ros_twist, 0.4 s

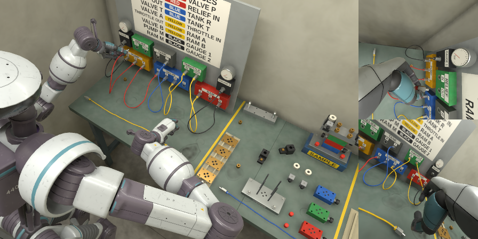R 543 -210 927, 35 -4 -94, 93 -12 35, 19, tips 24 31 133, 25 86 135, 9 55 93. L 746 235 1069, 70 -57 -43, 2 -59 80, 1, tips 21 -42 153, 24 -72 155, 9 -56 79. Base. Camera -68 -651 2067, 50 32 -80, 56 -83 2

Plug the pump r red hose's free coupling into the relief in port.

right_twist: {linear: {x: 0.000, y: 0.000, z: -0.001}, angular: {x: 0.00, y: 0.00, z: 0.00}}
right_gripper: {position: 0.019}
right_thumb: {thumb_x: 0.000, thumb_y: 0.000, thumb_z: 0.000}
right_index: {index_x: 0.000, index_y: 0.000, index_z: 0.000}
right_middle: {middle_x: 0.000, middle_y: 0.000, middle_z: 0.000}
left_twist: {linear: {x: 0.127, y: 0.037, z: -0.107}, angular: {x: -0.08, y: 0.11, z: 0.08}}
left_gripper: {position: 0.000}
left_thumb: {thumb_x: 0.000, thumb_y: 0.000, thumb_z: 0.000}
left_index: {index_x: 0.000, index_y: 0.000, index_z: 0.000}
left_middle: {middle_x: 0.000, middle_y: 0.000, middle_z: 0.000}
cmd_vel: {linear: {x: 0.000, y: 0.000}, angular: {z: 0.000}}
